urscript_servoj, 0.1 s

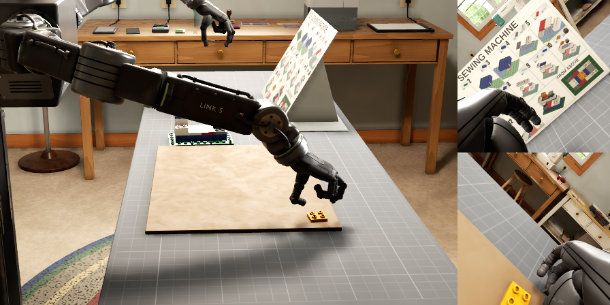R joints 93 59 -113 67 97 -32 4, 637 -439 37, 4 1 -100, 100 6 4, 29, tips 12 10 91, 13 68 92, 5 36 62, -8 34 55, -18 32 50. L joints 121 81 -108 119 77 -69 41, 483 339 203, 0 0 -100, -100 1 0, 44, tips 13 -11 104, 20 -67 105, 5 -67 105, -9 -34 55, -18 -32 50. Torso joints 640. Base. Camera 392 -1668 565, 6 94 -32, 100 -6 0
servoj([1.6178, 1.0271, -1.9719, 1.1633, 1.6953, -0.5633, 0.0752]) # right
rq_move(163) # right
set_thumb([0.012, 0.010, 0.091]) # right
set_index([0.013, 0.068, 0.092]) # right
set_middle([0.005, 0.036, 0.062]) # right
set_ring([-0.008, 0.034, 0.055]) # right
set_little([-0.018, 0.032, 0.050]) # right
servoj([2.1139, 1.4089, -1.8895, 2.0792, 1.3455, -1.2091, 0.7105]) # left
rq_move(117) # left
set_thumb([0.013, -0.011, 0.104]) # left
set_index([0.020, -0.067, 0.105]) # left
set_middle([0.005, -0.067, 0.105]) # left
set_ring([-0.009, -0.034, 0.055]) # left
set_little([-0.018, -0.032, 0.050]) # left
set_torso([0.640])
set_base([0.000, 0.000, 0.0000])

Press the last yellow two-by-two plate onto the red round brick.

servoj([1.5409, 1.0052, -1.9455, 1.1221, 1.7387, -0.5196, -0.0092]) # right
rq_move(185) # right
set_thumb([0.013, 0.015, 0.091]) # right
set_index([0.013, 0.063, 0.092]) # right
rq_move(116) # left
set_little([-0.018, -0.033, 0.049]) # left
